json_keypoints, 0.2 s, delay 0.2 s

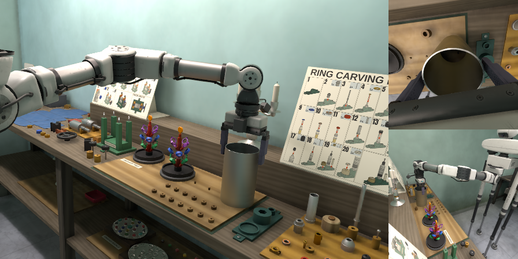R 772 -326 152, 0 0 -100, 1 -100 0, 110. Camera -34 -705 461, 80 54 -27, 58 -81 7
{"arm": {"points": [771.8, -326.1, 271.9, 771.5, -261.1, 151.9, 772.2, -391.1, 151.9]}}

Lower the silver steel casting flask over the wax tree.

{"arm": {"points": [771.6, -326.7, 271.6, 771.5, -271.8, 151.6, 772.0, -381.8, 151.7]}}
